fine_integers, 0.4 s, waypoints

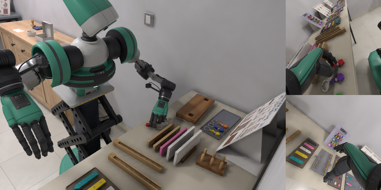R 415 -435 316, 0 0 -100, 100 0 0, 96, tips 15 -12 123, 21 106 124, 4 106 125, -13 107 122, -28 104 102. L 373 142 16, -3 -15 -99, -43 89 -13, 6, tips 15 -35 124, 23 -57 125, 6 -56 125, -10 -43 56, -22 -42 51. Base. Camera 902 -585 738, -55 65 -52, 74 67 6
41483,-43518,31623,-22203,-22212,-1,9600,1494,-1204,12306,2111,10565,12424,395,10633,12532,-1254,10668,12163,-2814,10436,10223,37292,14205,1615,6818,-29937,2211,648,1507,-3515,12427,2310,-5743,12503,565,-5584,12492,-998,-4292,5578,-2190,-4217,5058,0,0,0

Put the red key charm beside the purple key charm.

41504,-43534,31607,-22204,-22213,0,9600,1492,-1200,12307,2113,10562,12425,393,10631,12533,-1256,10666,12164,-2815,10434,10224,37293,14196,1573,6822,-29938,2218,555,1478,-3423,12445,2312,-5869,12522,589,-5619,12425,-1013,-4318,5570,-2126,-4134,5111,0,1,0
